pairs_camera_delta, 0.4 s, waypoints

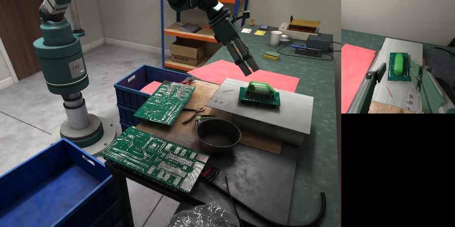R 321 -201 965, 63 73 28, -30 55 -78, 80. Camera 1412, 0 -81 -58

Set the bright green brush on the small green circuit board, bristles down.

position x=-32 y=-54 z=-13 rotation rx=-0.1 ry=+0.1 rz=-0.2
